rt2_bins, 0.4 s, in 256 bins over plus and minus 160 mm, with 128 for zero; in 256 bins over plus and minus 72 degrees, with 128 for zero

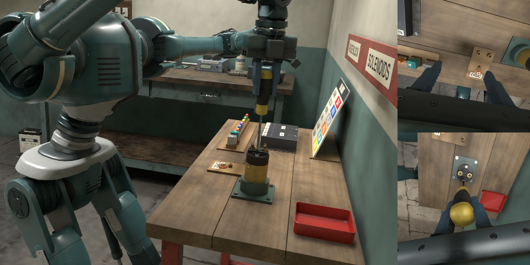R 462 75 272, 0 1 -100, 80 60 1, 29. L 392 290 182, -1 1 -100, 20 -98 -1, 78. Base. Camera 705 -766 428, -41 86 -30, 89 45 6

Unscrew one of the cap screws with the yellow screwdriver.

0 128 129 128 128 127 208 255 128 128 128 128 128 128 75 128 128 128
